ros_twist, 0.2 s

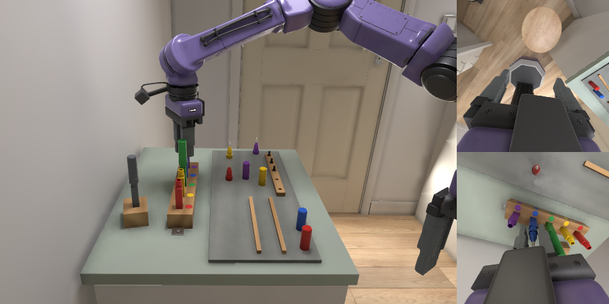R 484 -601 102, 0 0 -100, 8 100 0, 25. L 475 -7 165, 0 0 -100, 0 -100 0, 94. Camera 834 57 421, -54 -74 -40, -82 58 3

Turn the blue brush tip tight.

right_twist: {linear: {x: 0.001, y: -0.001, z: 0.000}, angular: {x: 0.00, y: 0.00, z: 0.01}}
right_gripper: {position: 0.023}
left_twist: {linear: {x: 0.000, y: 0.000, z: 0.000}, angular: {x: 0.00, y: 0.00, z: 0.00}}
left_gripper: {position: 0.094}
